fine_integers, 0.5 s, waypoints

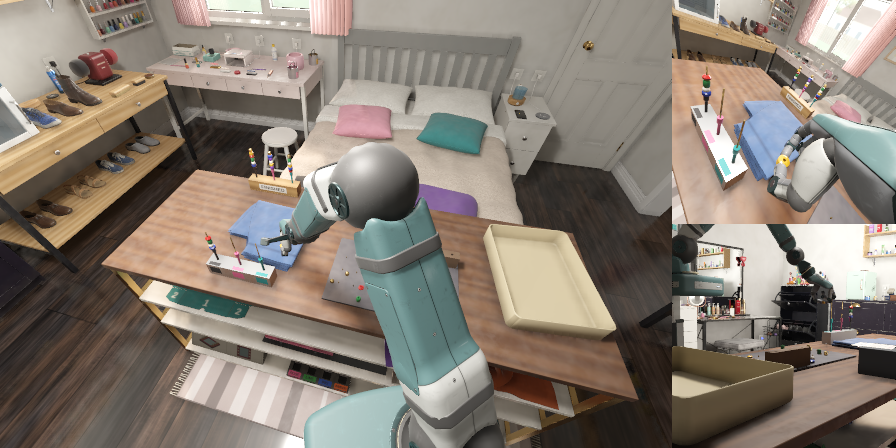R 571 239 999, -1 26 -97, 100 4 1, 4, tips 18 33 106, 19 58 108, 6 45 63. Base. Head -8 47. Camera -7 162 1677, 69 -10 -72, -14 -99 0
57136,23935,99885,-20365,-21260,-2743,396,1831,3286,10617,1911,5831,10827,649,4532,6319,0,0,0,-1408,8133

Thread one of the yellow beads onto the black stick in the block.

61790,35395,101885,-18821,-22486,-2645,0,1820,3738,10343,2027,4951,10350,652,4534,6309,9,-10,2,-1408,8133
